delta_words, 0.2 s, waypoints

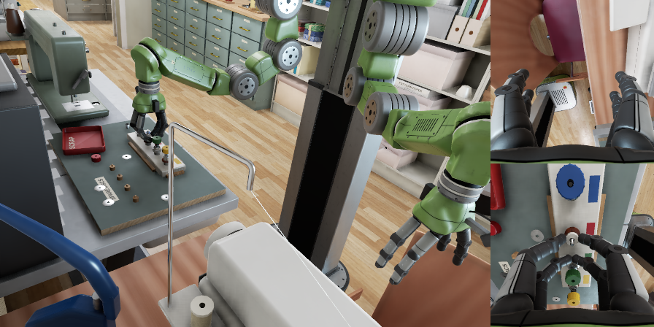R -235 546 1004, 0 100 0, 80 0 60, 15, tips 19 -15 147, 18 16 146, -18 6 143, -18 -8 143. L 366 443 458, 0 100 0, -93 0 -38, 126, tips 18 74 147, 18 -74 147, -18 -74 147, -18 74 147. Base. Camera 625, 6 52 85, 99 -12 0

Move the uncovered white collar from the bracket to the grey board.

R up 15 tipaway 0 close 15t500509497i500488496m500496498r500503499 L right 0 B500500500
